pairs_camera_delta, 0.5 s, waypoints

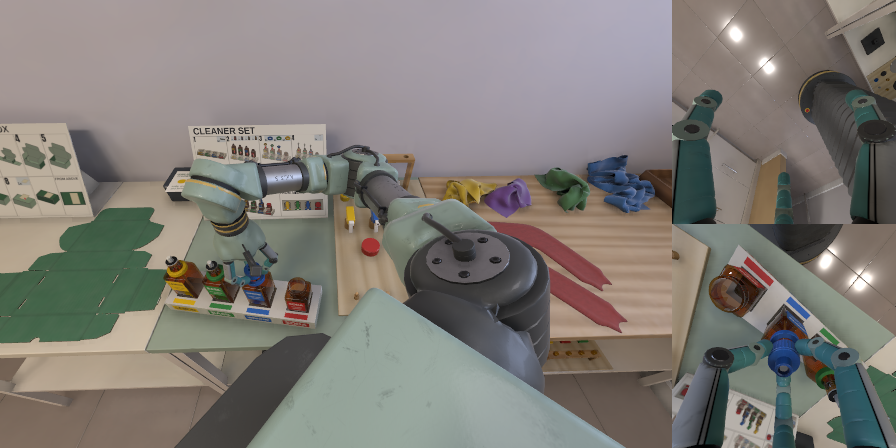R -184 101 583, 0 67 74, -100 5 -4, 29, tips 0 -23 146, 20 11 147, -19 10 146. L -485 390 61, 0 68 74, 14 -73 67, 142, tips 0 82 147, 71 -41 147, -71 -41 147. Base. Head -52 47. Camera 658, 0 -68 -74

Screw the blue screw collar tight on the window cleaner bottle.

R: position x=+0 y=+0 z=+0 rotation rx=+0.1 ry=-15.9 rz=-17.5 grip=+5 thumb thumb_x=+0 thumb_y=-3 thumb_z=+0 index index_x=+3 index_y=+2 index_z=+0 middle middle_x=-2 middle_y=+1 middle_z=+0 | L: position x=+0 y=+0 z=+0 | base forward=+0 left=+0 turn_left=+0.0 | head pan=+0.1 tilt=+0.0
